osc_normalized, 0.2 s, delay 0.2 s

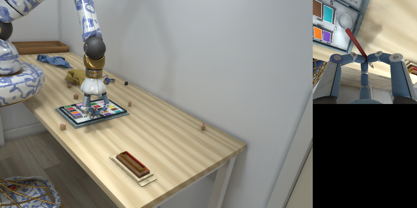R 279 -333 67, -4 -5 -100, -9 -99 6, 4, tips 0 -9 133, 12 7 133, -7 3 133. Base. Camera -162 -1103 517, 65 65 -40, 74 -66 12

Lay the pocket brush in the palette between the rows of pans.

[0.025, 0.272, -0.005, -0.051, 0.020, 0.295, 1.00, 0.000, -0.005, 0.007, 0.012, 0.007, 0.002, -0.006, 0.001, 0.007, 0.000, 0.000, 0.000]
